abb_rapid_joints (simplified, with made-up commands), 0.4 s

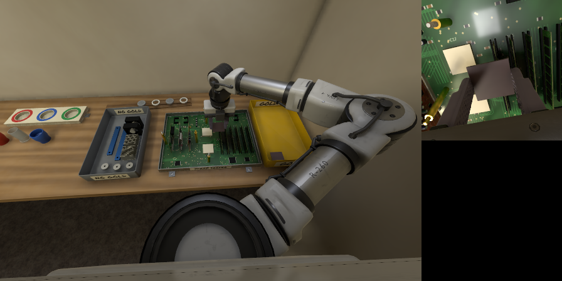R joints 64 102 -96 115 -81 79 49, 684 -51 896, 0 0 -100, 2 -100 0, 49. Torso joints 628. Base. Head -2 54. Camera 243 -3 1410, 58 -2 -81, -4 -100 0
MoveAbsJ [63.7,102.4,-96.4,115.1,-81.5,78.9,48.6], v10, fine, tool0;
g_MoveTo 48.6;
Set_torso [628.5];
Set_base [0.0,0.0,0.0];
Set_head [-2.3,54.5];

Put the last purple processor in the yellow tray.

MoveAbsJ [78.9,102.9,-95.4,117.6,-81.0,79.3,35.9], v300, fine, tool0;
g_MoveTo 38.8;
